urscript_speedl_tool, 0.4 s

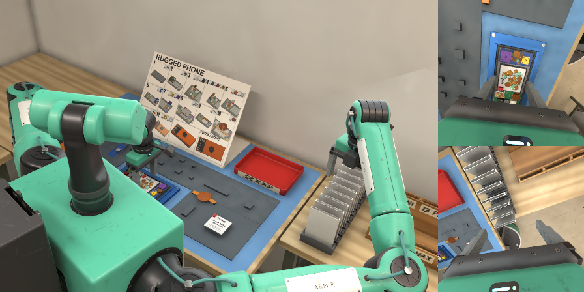R 376 759 882, 0 100 0, 72 0 -70, 110. L -192 955 1095, 0 100 0, -55 0 -83, 66. Base. Camera 996, 3 60 80, 100 -5 0

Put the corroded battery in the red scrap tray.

speedl(in_tool([0.000, 0.000, 0.000, 0.00, 0.00, 0.00]), a=5) # right
rq_move(0) # right
speedl(in_tool([0.002, 0.002, 0.028, 0.00, 0.00, 0.00]), a=5) # left
rq_move(101) # left
set_base([0.000, 0.000, 0.000])
